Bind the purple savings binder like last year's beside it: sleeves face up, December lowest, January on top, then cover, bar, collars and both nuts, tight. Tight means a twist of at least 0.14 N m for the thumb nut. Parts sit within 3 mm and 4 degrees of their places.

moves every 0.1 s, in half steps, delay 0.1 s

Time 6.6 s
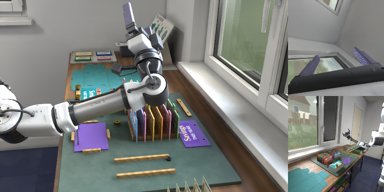C524 R502542477487441580446437445110e421596420

R569518573497558503500e483496485
R569520559494556507500e487496488
R566526546492554508500e488498490
R564530537487552511500e488498490
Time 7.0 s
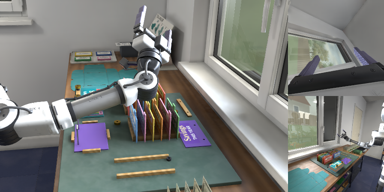C524 R516548492522443579430434472110e419596418

R560538531484552514500e490498491
R555548528479548517500e490500493
R545560523474544518500e491500493
R538568519472540519500e491498493
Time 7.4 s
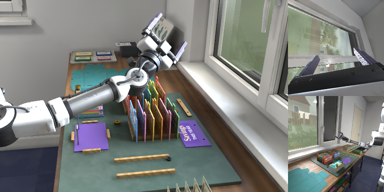C524 R529558499555458572434426507110e416596416

R529574516469536522500
R521578512468530526500
R515578506473526530500e499498498
R513572499480524534500e501504502
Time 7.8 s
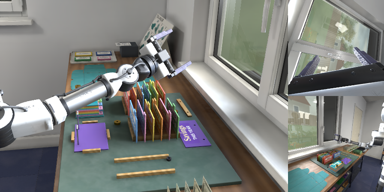C524 R535574502578485561453421540110e415596416

R512564493489522539500e504508507
R512554487500524544500e510504509
R511544482512526547500e513504512
R513536477523528550500
